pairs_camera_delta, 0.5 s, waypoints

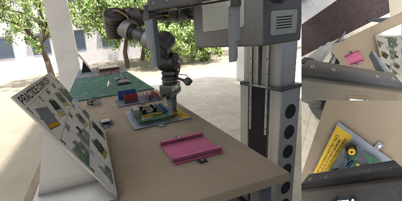R 93 45 925, 10 96 26, -45 28 -85, 29. L 64 -69 340, 11 96 26, -91 -1 41, 110. Base. Camera 334, -11 -96 -26

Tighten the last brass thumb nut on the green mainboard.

R: position x=+1 y=+0 z=-1 rotation rx=-5.6 ry=-49.4 rz=-13.6 grip=-16 | L: position x=+0 y=+0 z=+0 rotation rx=+0.0 ry=+0.1 rz=-0.2 | base forward=+0 left=+0 turn_left=+0.0
